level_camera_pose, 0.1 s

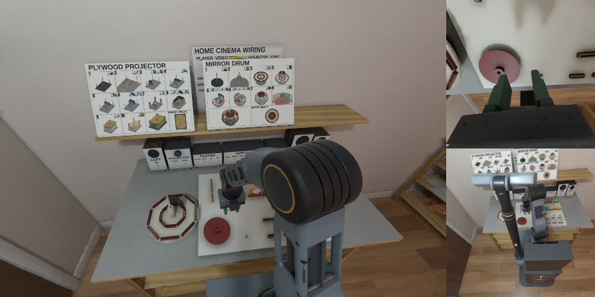R 31 613 376, 0 100 1, 98 0 22, 36. Base. Head -6 39. Camera 740, 0 63 78, 100 0 0
R508653344500600501598500522036 B500500500 E500500

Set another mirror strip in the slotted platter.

R518654342501600501589499546036
